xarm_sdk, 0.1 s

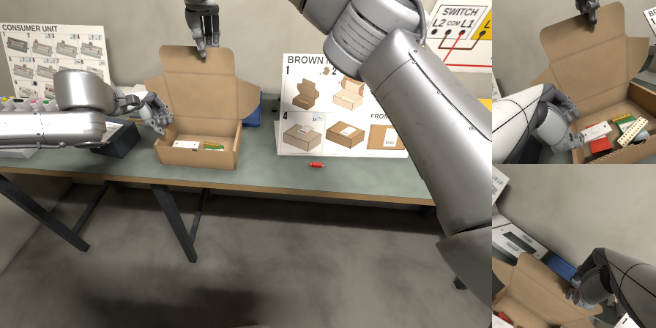R 757 52 289, 0 -1 -100, 99 -17 0, 0, tips 17 41 134, 22 55 135, 7 55 134, -11 55 132. L 678 188 116, 9 -31 -95, -98 14 -14, 30, tips 15 -27 134, 25 -74 136, 6 -74 136, -12 -74 131. Base. Camera 137 -4 507, 68 -6 -73, -9 -100 0
right.set_servo_cartesian([756.9, 52.0, 288.8, 179.8, 0.3, 80.1])
right.set_gripper_position(0)
right.move_thumb(17.1, 41.4, 133.7)
right.move_index(21.8, 54.9, 135.3)
right.move_middle(6.7, 55.5, 134.4)
right.move_ring(-11.5, 54.7, 131.9)
left.set_servo_cartesian([677.6, 188.3, 115.5, -171.7, -16.8, -100.4])
left.set_gripper_position(246)
left.move_thumb(14.8, -27.5, 134.1)
left.move_index(25.3, -73.7, 135.8)
left.move_middle(6.0, -73.7, 135.7)
left.move_ring(-11.7, -73.9, 131.0)
base.move(0.0, 0.0, 0.0)

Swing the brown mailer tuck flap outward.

right.set_servo_cartesian([756.8, 51.7, 289.4, 179.9, 0.2, 80.0])
right.set_gripper_position(3)
right.move_thumb(20.0, 68.1, 121.8)
right.move_index(21.2, 39.1, 128.1)
right.move_middle(6.4, 50.5, 131.8)
right.move_ring(-11.2, 49.0, 129.3)
left.set_servo_cartesian([677.5, 208.9, 100.8, -170.4, -19.8, -100.3])
left.move_thumb(14.9, -27.6, 134.1)
left.move_index(25.3, -73.8, 135.8)
left.move_middle(5.9, -73.7, 135.6)
left.move_ring(-11.7, -73.8, 131.0)
base.move(0.0, 0.1, 0.0)
